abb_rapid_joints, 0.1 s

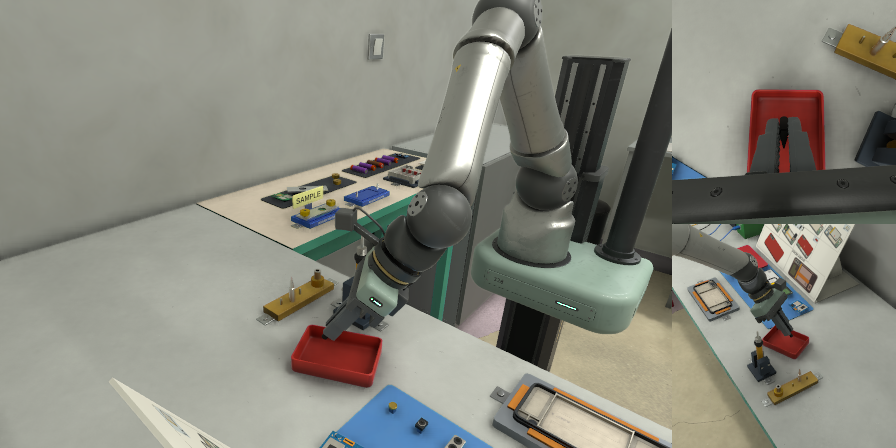R joints 16 32 24 106 -65 47 -71, 604 -87 863, 29 -48 -82, -85 -52 0, 8. Torso joints 417. Camera 992 252 1255, -69 -60 -41, -67 75 2
MoveAbsJ [16.1,31.7,23.7,106.0,-65.3,47.2,-71.0], vmax, fine, tool0;
g_MoveTo 8.0;
Set_torso [416.9];

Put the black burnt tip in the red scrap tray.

MoveAbsJ [15.5,32.8,22.9,106.4,-66.6,46.4,-69.2], vmax, fine, tool0;
g_MoveTo 7.2;
